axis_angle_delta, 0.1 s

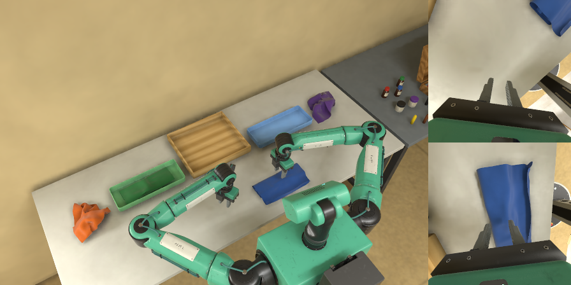R 498 -199 65, -1 -1 -100, -100 -5 1, 40. L 462 114 91, 0 0 -100, -86 -51 0, 29. Base. Camera -326 536 1566, 58 -28 -77, -46 -89 -2

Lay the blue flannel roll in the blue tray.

right position: 0.0 0.0 -0.3; gripper: 5.0
left position: -0.1 0.0 0.0
base: 0.0 0.0 0.0
